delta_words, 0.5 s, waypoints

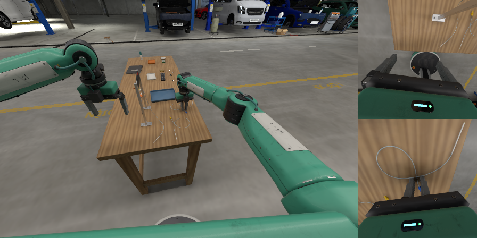R 38 523 648, 2 100 -7, 95 0 32, 16. L -271 312 365, 0 100 0, 100 0 6, 110. Camera 536, 0 69 72, 100 0 0

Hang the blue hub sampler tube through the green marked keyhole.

R right 0 tipaway 0 close 16 L right 0 tipaway 0
